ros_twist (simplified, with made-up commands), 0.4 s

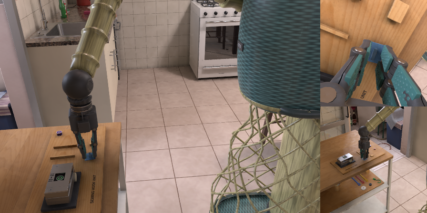R 732 195 896, 0 0 -100, -98 -19 0, 20. Camera 526 989 1459, -4 -88 -47, -100 5 -3

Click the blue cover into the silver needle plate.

twist: {linear: {x: -0.001, y: -0.001, z: -0.024}, angular: {x: 0.00, y: 0.00, z: 0.00}}
gripper: {position: 0.020}
